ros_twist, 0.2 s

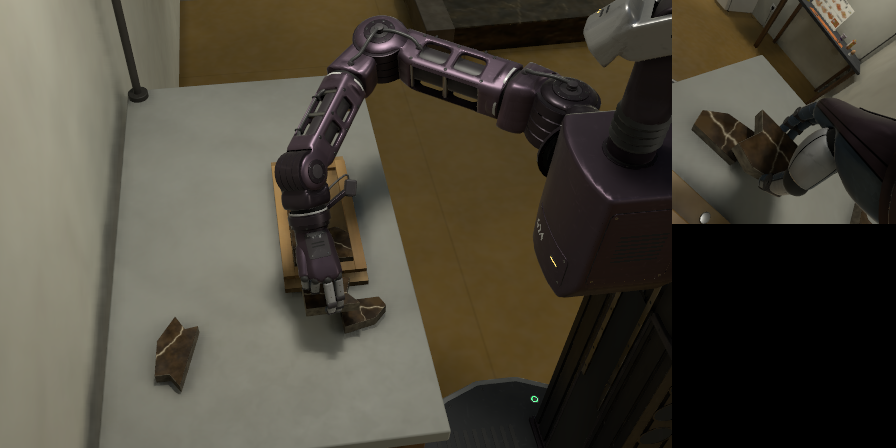R 437 -63 75, 0 0 -100, -17 99 0, 51, tips 13 8 104, 20 73 106, 6 71 105, -8 34 48, -18 34 43. Base. Camera 516 670 1034, -9 -67 -74, -99 12 0

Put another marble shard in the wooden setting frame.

twist: {linear: {x: 0.021, y: -0.255, z: 0.002}, angular: {x: -0.04, y: -0.02, z: -1.35}}
gripper: {position: 0.036}
thumb: {thumb_x: 0.000, thumb_y: 0.000, thumb_z: 0.000}
index: {index_x: 0.000, index_y: 0.000, index_z: 0.000}
middle: {middle_x: 0.000, middle_y: 0.000, middle_z: 0.000}
ring: {ring_x: 0.000, ring_y: 0.000, ring_z: 0.000}
little: {little_x: 0.000, little_y: 0.000, little_z: 0.000}
cmd_vel: {linear: {x: 0.000, y: 0.000}, angular: {z: 0.00}}
